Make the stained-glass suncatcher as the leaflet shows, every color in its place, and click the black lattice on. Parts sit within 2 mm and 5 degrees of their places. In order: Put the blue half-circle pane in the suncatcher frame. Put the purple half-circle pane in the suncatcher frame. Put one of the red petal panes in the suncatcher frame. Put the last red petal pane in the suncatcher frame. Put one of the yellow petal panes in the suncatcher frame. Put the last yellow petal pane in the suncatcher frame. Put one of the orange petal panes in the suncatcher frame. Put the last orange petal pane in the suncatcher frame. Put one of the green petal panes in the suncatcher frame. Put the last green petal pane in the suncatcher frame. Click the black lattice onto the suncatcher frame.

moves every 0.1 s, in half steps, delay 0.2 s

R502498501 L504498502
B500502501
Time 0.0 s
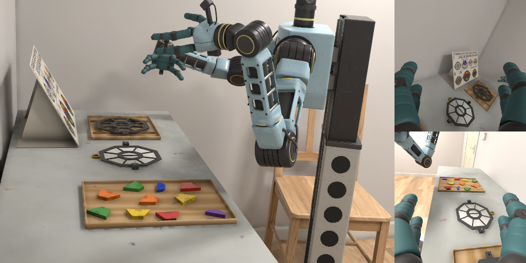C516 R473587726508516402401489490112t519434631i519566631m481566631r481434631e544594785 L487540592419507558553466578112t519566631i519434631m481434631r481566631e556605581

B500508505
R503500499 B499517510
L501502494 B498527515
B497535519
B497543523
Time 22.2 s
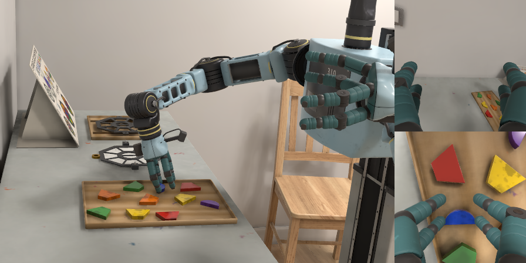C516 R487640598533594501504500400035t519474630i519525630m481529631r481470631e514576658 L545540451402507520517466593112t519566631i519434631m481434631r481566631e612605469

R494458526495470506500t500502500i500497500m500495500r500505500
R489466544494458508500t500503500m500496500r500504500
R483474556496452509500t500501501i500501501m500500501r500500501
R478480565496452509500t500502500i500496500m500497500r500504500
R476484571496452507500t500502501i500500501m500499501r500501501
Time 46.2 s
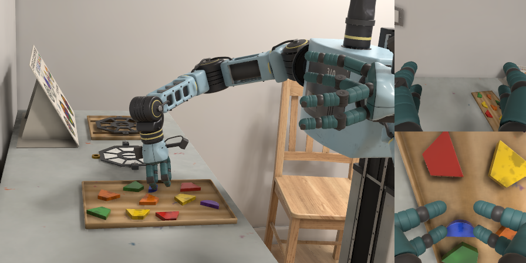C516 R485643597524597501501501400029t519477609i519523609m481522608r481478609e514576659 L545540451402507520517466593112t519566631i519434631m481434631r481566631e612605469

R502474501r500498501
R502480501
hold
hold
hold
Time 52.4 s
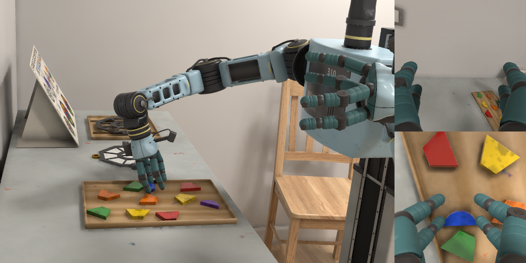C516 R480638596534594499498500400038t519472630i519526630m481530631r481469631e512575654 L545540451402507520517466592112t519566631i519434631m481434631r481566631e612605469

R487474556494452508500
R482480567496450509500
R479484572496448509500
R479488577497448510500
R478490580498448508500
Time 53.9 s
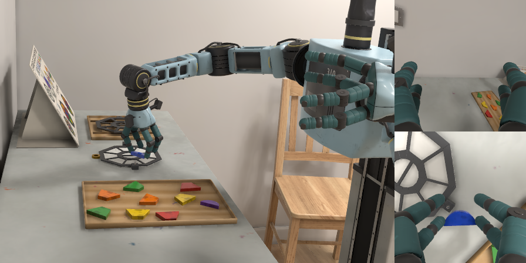C516 R466630638511598518584500446038t519472630i519526630m481530631r481469631e522566674 L545540451402507520517466593112t519566631i519434631m481434631r481566631e612605469

R470502577508448502500
R470504577508450502500
R472506573509450500500
R474508570509450500500
R474510565510448498500
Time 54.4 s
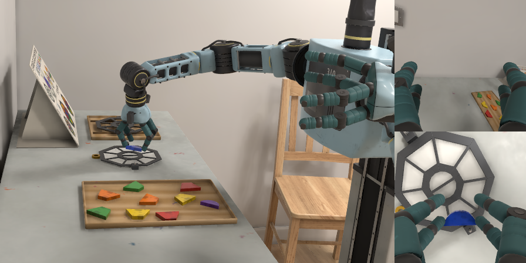C516 R460631654502597525598503479038t519472630i519526630m481530631r481469631e525565678 L545540452402507520517466593112t519566631i519434631m481434631r481566631e612605469

R477514560512448499500
R479518550513450497500
R484522537513454497500
R489518521510466498500
hold
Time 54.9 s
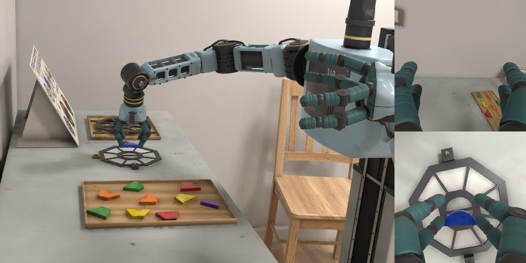C516 R454634667494595531599501515038t519472630i519526630m481530631r481469631e526565680 L545540452402507520517466593112t519566631i519434631m481434631r481566631e612605469

hold
hold
hold
hold
R502508501500504500500
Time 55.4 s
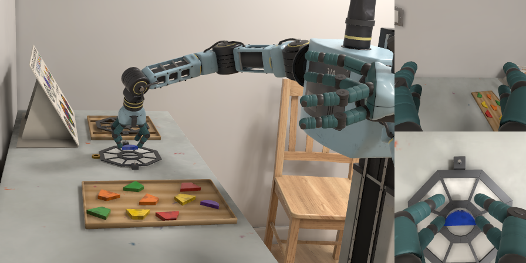C516 R453636668491594533597500526038t519472630i519526630m481530631r481469631e526566680 L545540452402507520517466593112t519566631i519434631m481434631r481566631e612605469

R502516501500506500500
R503520499
R503518499
R502514501t500498501i500502501m500498500r500502500
R502510501t500495501i500507501m500503500r500498500
Rt500492500i500509500m500505500r500495500
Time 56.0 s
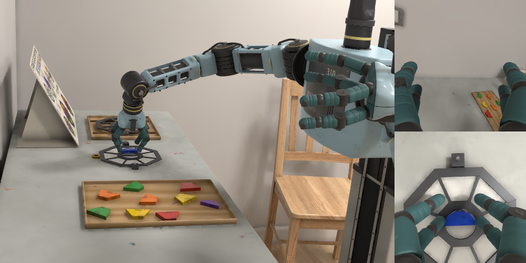C516 R453639668492594534597500524039t519472630i519527630m481530631r481469631e526567679 L545540452402507520517466593112t519566631i519434631m481434631r481566631e612605469

Rt500494500i500508500m500506500r500495500
Rm500505500r500495500
Rm500504500r500496500
Rm500503500r500496500
Rm500503500
R502492501
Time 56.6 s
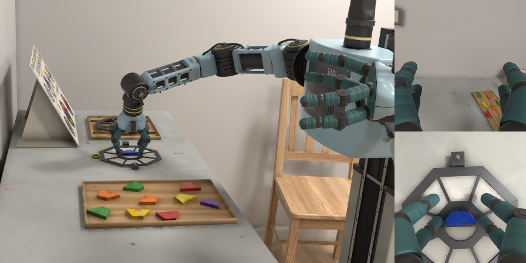C516 R453640668492594534597500523055t519464631i519536631m481537631r481463631e526567679 L545540452402507520517466593112t519566631i519434631m481434631r481566631e612605469

R502476501m500500501r500500501
R504464497498492499500t500499500m500499500r500501500
R507464490496478494500
R513470478494466490500
R520476465491458487500e510482512
R525480454491454487500
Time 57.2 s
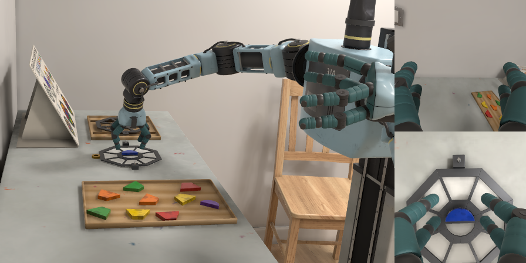C516 R454635668491594532596499530056t519464631i519536631m481537631r481463631e527565680 L545540452402507520517466593112t519566631i519434631m481434631r481566631e612605469

R530484448491452487500
R536488442491452487500
R538490438490452488500
R539490435492452489500
R541490431491450491500
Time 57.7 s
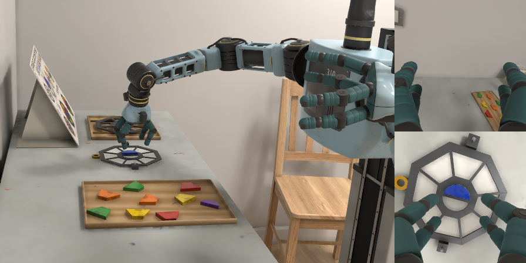C516 R459632658491597524581493558056t519464631i519536631m481537631r481463631e529563683 L545540452402507520517466593112t519566631i519434631m481434631r481566631e612605469

R545492429491450491500
R548494428490450493500
R548494426492452494500
R548496426492452494500
R549496424492452494500
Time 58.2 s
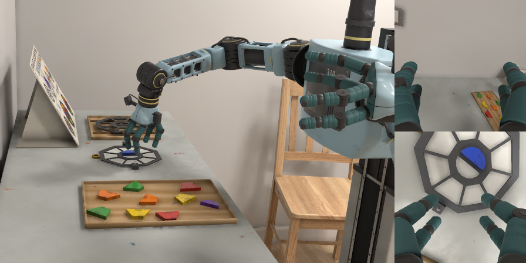C516 R467630643490598515556493583056t519464631i519536631m481537631r481463631e531563684 L545540452402507520517466593112t519566631i519434631m481434631r481566631e612605469

R550496422491450496500
R551496420491450496500
R551496420492450498500
R551498420492450498500
R553498421492450498500
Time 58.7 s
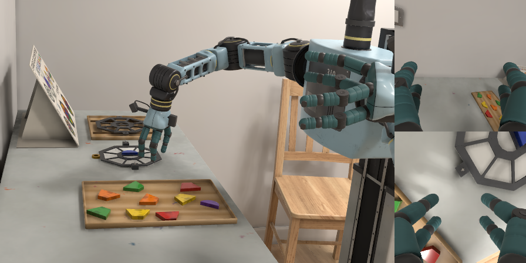C516 R477629628489599506524496597056t519464631i519536631m481537631r481463631e530563683 L545540452402507520517466593112t519566631i519434631m481434631r481566631e612605469

R553498421491450500500
R555498422491452500500e483498485
R555500422492452503500e480500481
R555500422492450503500
R554502424492450503500
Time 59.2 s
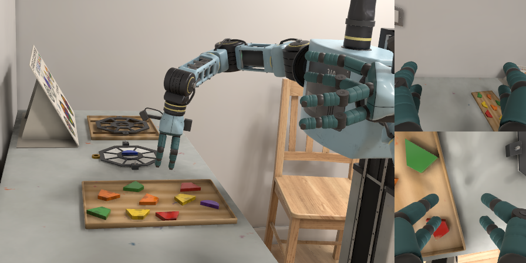C516 R487629611488599498490501599056t519464631i519536631m481537631r481463631e527564680 L545540451402507520517466593112t519566631i519434631m481434631r481566631e612605469

R554500424491450504500
R556502425493450505500
R555502427492452507500
R556504429492452507500
R555504431492452507500
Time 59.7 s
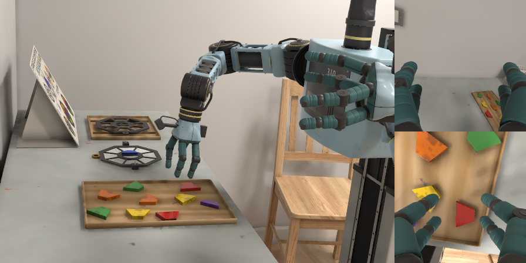C516 R498629595488599489456505590056t519464631i519536631m481537631r481463631e522566675 L545540451402507520517466593112t519566631i519434631m481434631r481566631e612605469

R552506432494450508500
R550506436493450510500
R548508439492450512500
R546510445492452512500
R544514453492452512500
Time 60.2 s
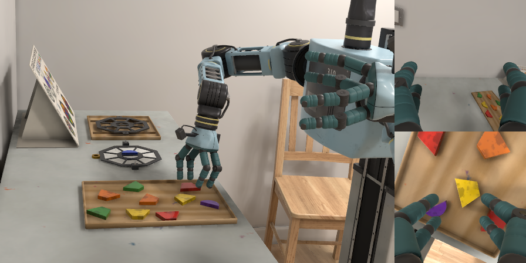C516 R508631581487597480428505570056t519464631i519536631m481537631r481463631e517569667 L545540451402507520517466593112t519566631i519434631m481434631r481566631e612605469

R537518462494452513500
R526516475494460513500
R515510488
R507504495
hold
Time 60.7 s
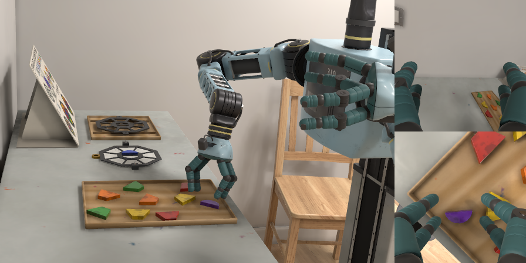C516 R515634572487595472410500544056t519464631i519536631m481537631r481463631e515572663 L545540451402507520517466593112t519566631i519434631m481434631r481566631e612605469

hold
hold
R500512504
R499526506498504499500
R501536507e504508502
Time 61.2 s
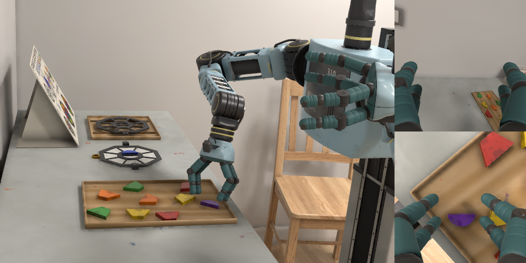C516 R516634572486595471409500541056t519464631i519536631m481537631r481463631e515572663 L545540451402507520517466592112t519566631i519434631m481434631r481566631e612605469

R502536505t500506500i500494500m500494500r500506500
R500526504t500512500i500488500m500488500r500512500
R501518503t500512500i500488500m500488500r500512500
Rt500501500i500498500m500498500r500502500
Rt500499499i500499499m500495499r500504499
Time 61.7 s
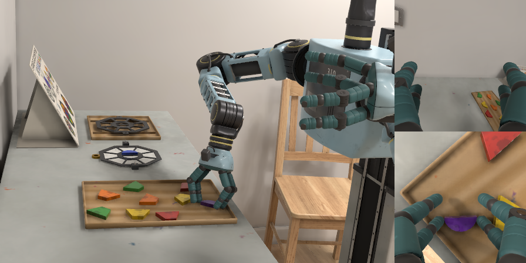C516 R515640572486595470410500543038t519473631i519527631m481531631r481469631e516574663 L545540451402507520517466593112t519566631i519434631m481434631r481566631e612605469

Ri500500499
hold
Rm500495500
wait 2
R501488503
R500472504501502498500
R493462510501516494500
R484462519503530490500
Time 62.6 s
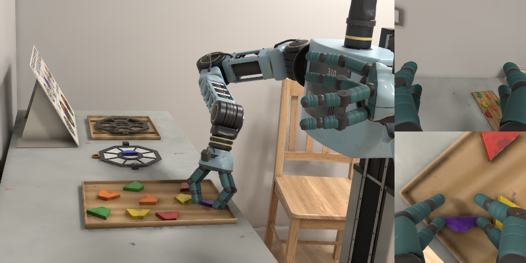C516 R515640572486595471410500543037t519472630i519526630m481531631r481469631e516574663 L545540451402507520517466592112t519566631i519434631m481434631r481566631e612605469

R474472534504542487500
R465478543506548487500
R457484554506550487500
R454486560506550487500
R452490565507550490500
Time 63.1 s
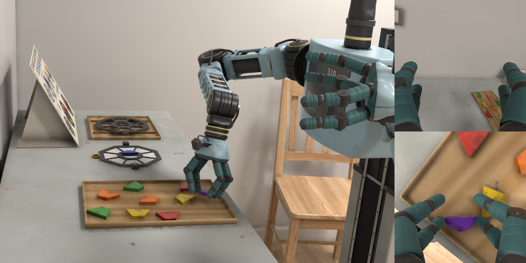C516 R511634578487596476422505562037t519472630i519526630m481531631r481469631e517570667 L545540451402507520517466592112t519566631i519434631m481434631r481566631e612605469

R450490569507550490500
R448492572507552490500
R447492574506552492500
R446494576506552492500
R447496579507550495500
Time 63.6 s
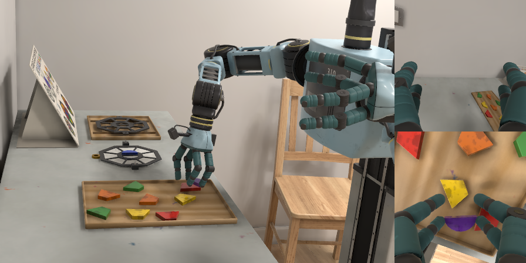C516 R501632591488598485449507586037t519472630i519526630m481531631r481469631e522567675 L545540451402507520517466592112t519566631i519434631m481434631r481566631e612605469

R447496579507550495500
R447496579509550496500
R446496580509552496500
R445498582508552497500
R446498580507552499500
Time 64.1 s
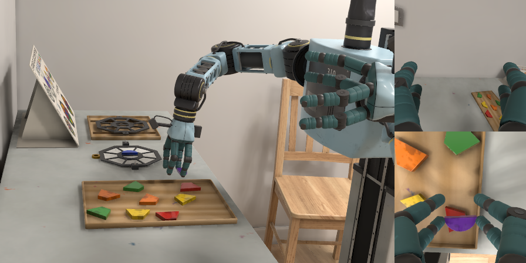C516 R491631605488599493479505598037t519472630i519526630m481531631r481469631e526566679 L545540451402507520517466593112t519566631i519434631m481434631r481566631e612605469

R448498581507552499500e512486513
R449498580509552500500
R448498581508552502500
R449500580508552502500
R451500580507550504500
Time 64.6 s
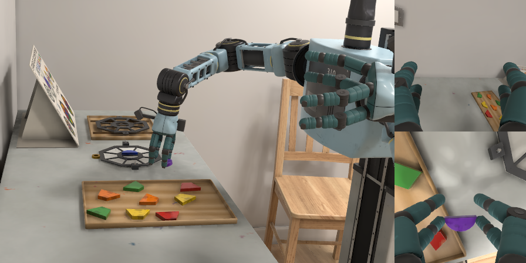C516 R479631623490599503519499598037t519472630i519526630m481531631r481469631e529563682 L545540452402507520517466593112t519566631i519434631m481434631r481566631e612605469

R453502580509550504500
R453502580509550504500
R454502578510552507500
R456502574510552507500
R457504572509552509500
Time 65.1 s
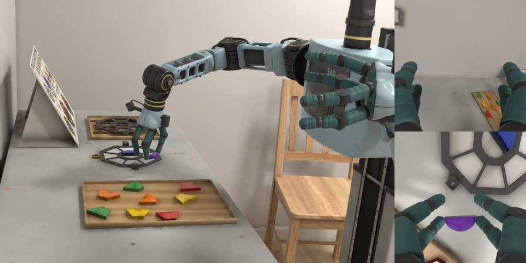C516 R469631639491599511552495586037t519472630i519526630m481531631r481469631e530563683 L545540452402507520517466593112t519566631i519434631m481434631r481566631e612605469

R459506569509550509500
R461506568509550509500
R463508564508550511500
R468510560510550512500
R470512555509550513500
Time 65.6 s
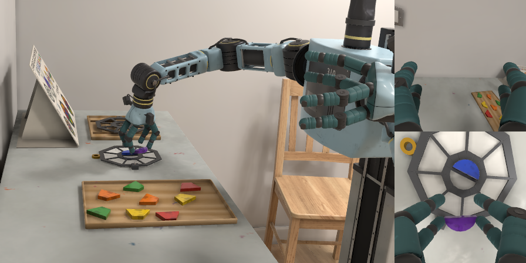C516 R460632653491597521579494562037t519472630i519526630m481531631r481469631e528564682 L545540452402507520517466593112t519566631i519434631m481434631r481566631e612605469

R478516545509548513500
R483518534509546513500
R492514521508534511500
R497508510
hold
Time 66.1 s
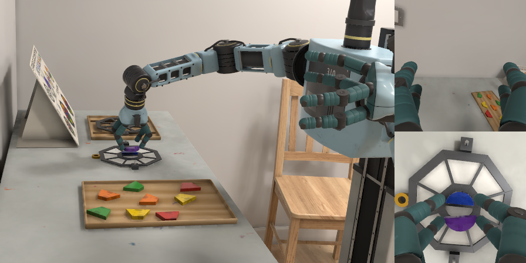C516 R454635663492595529595499531037t519472630i519526630m481531631r481469631e526566679 L545540452402507520517466593112t519566631i519434631m481434631r481566631e612605469

hold
hold
hold
R503506499500504500500
R504514500500508500500
R504518500
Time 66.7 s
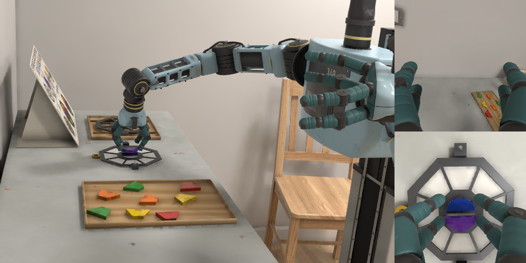C516 R454636664492595531597500526037t519472630i519526630m481531631r481469631e526566679 L545540452402507520517466593112t519566631i519434631m481434631r481566631e612605469

R504518500
R503514499t500498501i500502501m500498500r500502500
R503510499t500494501i500507501m500502500r500498500
Rt500492501i500510501m500505500r500495501
R502502501m500505500r500495500
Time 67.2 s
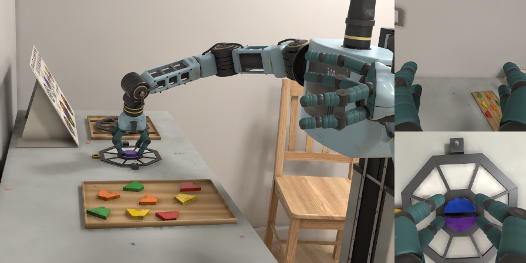C516 R454640664493595531597500523041t519470631i519528631m481531631r481469631e525567678 L545540452402507520517466593112t519566631i519434631m481434631r481566631e612605469

Rm500505500
Rm500504500r500496500
hold
Rm500503500
R502492501
R502478501
R503464490498492499500t500505500i500495500m500496500r500505500
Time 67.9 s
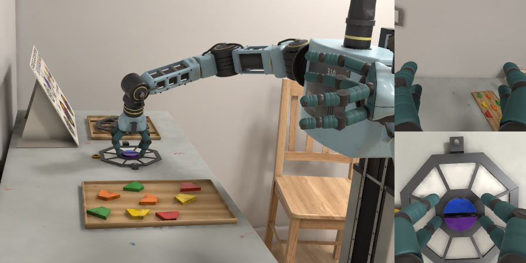C516 R455640664493595531597500523055t519464631i519536631m481537631r481464631e525567678 L545540451402507520517466593112t519566631i519434631m481434631r481566631e612605469

R507458472495476497500m500495500r500505500
R515462447494462495500r500505500
R523468422492454494500r500502500e504482506
R530474401494452495500t500504499i500494499m500494499r500506499
R535480386493450496500t500500499i500499500m500498500r500501500
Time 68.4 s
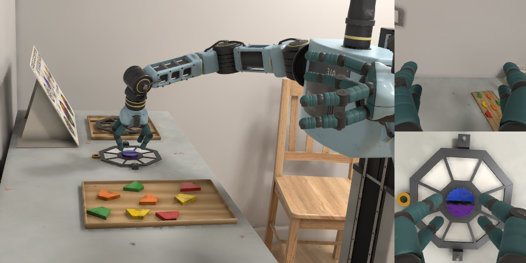C516 R456633657490596527592499539046t519469631i519531631m481533631r481468631e526565680 L545540452402507520517466593112t519566631i519434631m481434631r481566631e612605469

R538484376493450496500t500499500i500501500
R540488370493450496500
R542490367495450497500
R544492363494450499500
R545494361496450500500
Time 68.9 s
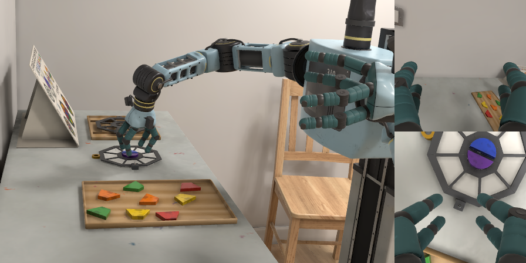C516 R463630632484597519574499568046t519469631i519531631m481531631r481469631e524564677 L545540452402507520517466593112t519566631i519434631m481434631r481566631e612605469

R545494361496450500500
R545496361496450503500
R544496363496450503500
R547498362496450503500
R547500362498452504500e460504424
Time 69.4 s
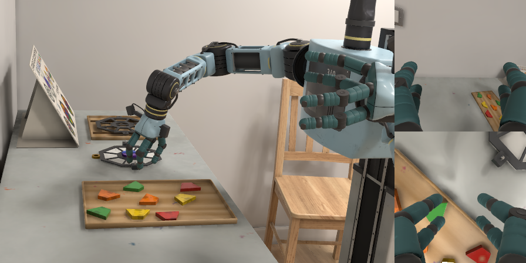C516 R471629604478597510546501589046t519469631i519531631m481531631r481469631e516566667 L545540451402507520517466593112t519566631i519434631m481434631r481566631e612605469

R548502365497452505500
R548502365498450508500
R547504367498450508500
R545506370500450509500
R543510378500450509500
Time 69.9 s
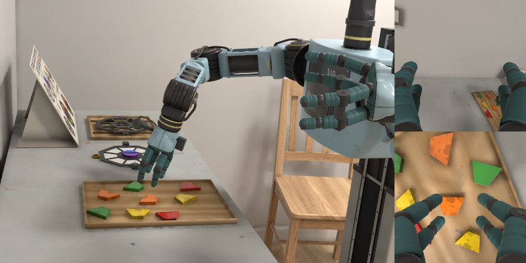C516 R480629576472596501513503599046t519469631i519531631m481531631r481469631e509568651 L545540451402507520517466593112t519566631i519434631m481434631r481566631e612605469

R540512390502452510500
R534516410502456510500
R527520433500460509500
R516518459500468509500
R510512480
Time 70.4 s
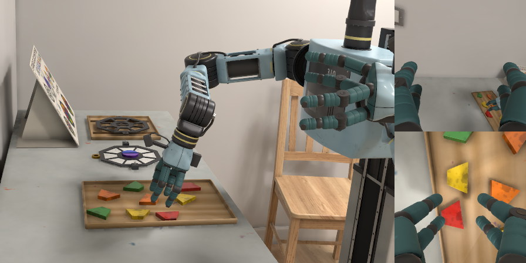C516 R488632554467594493481500598046t519469631i519531631m481531631r481469631e506570634 L545540451402507520517466592112t519566631i519434631m481434631r481566631e612605469

hold
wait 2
R501500503
hold
hold
R500500504
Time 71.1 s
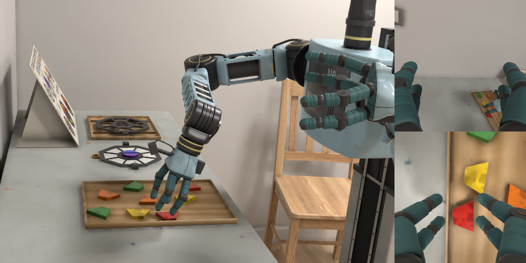C516 R489634552466593490473500596046t519469631i519531631m481531631r481469631e506571633 L545540451402507520517466592112t519566631i519434631m481434631r481566631e612605469

hold
hold
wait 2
R497502519504500502500
R493506532508502502500
R491508540510502503500
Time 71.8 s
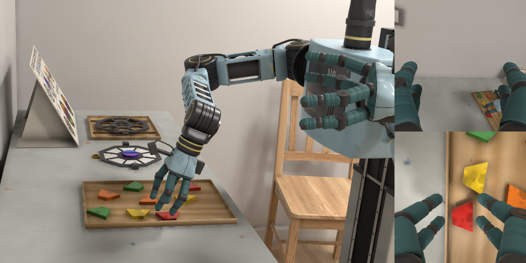C516 R488634552466593491473500596046t519469631i519531631m481531631r481469631e506571633 L545540451402507520517466592112t519566631i519434631m481434631r481566631e612605469

R493508537508502502500
R495508529506502501500
R496508521
R498510513504500502500
R499514506502500501500
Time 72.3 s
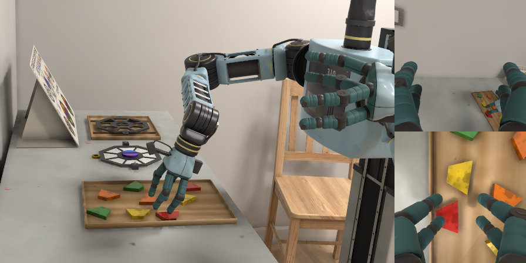C516 R487636559465593496474494596046t519469631i519531631m481531631r481469631e507570636 L545540451402507520517466592112t519566631i519434631m481434631r481566631e612605469

R501512503
R501510503
R499508511
R499506520
R498506526
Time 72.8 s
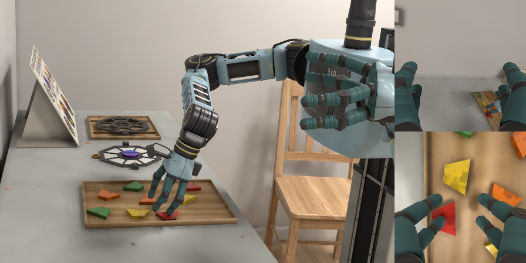C516 R487637559464593496474494596046t519469631i519531631m481531631r481469631e507571637 L545540451402507520517466592112t519566631i519434631m481434631r481566631e612605469

R499506529
R499506529
R497506528r500502501
R498502521
R498496513r500503501
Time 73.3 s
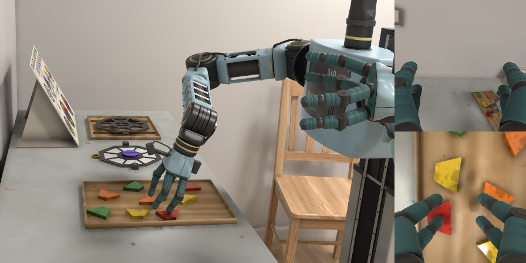C516 R486637564464593496474495596046t519469631i519531631m481531631r481467631e507571641 L545540451402507520517466592112t519566631i519434631m481434631r481566631e612605469

R504494491498500499500
R508490470494498499500r500503501
R513492455490498497500r500501500
R513494451490498497500
R512498463492498498500r500499499
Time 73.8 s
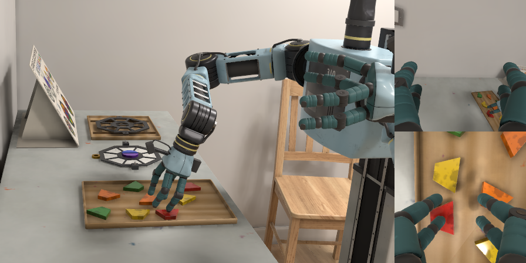C516 R487636561465594494474497596046t519469631i519531631m481531631r481470632e507571640 L545540451402507520517466592112t519566631i519434631m481434631r481566631e612605469

hold
hold
hold
hold
hold
R501504503
